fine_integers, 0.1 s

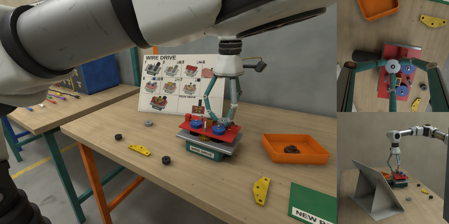R 504 -452 933, 0 -1 -100, -93 37 0, 33, tips 0 -23 199, 20 11 199, -20 11 199. Base. Camera -4 -593 1205, 74 52 -42, 55 -83 -5
50409,-45248,93312,17648,-25921,43,3277,0,-2273,19868,1962,1125,19934,-2005,1130,19928,0,0,0

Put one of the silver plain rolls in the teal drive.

50381,-45221,92357,17656,-25927,34,1804,0,-1385,19621,605,316,19486,-515,415,19432,-2,-7,0
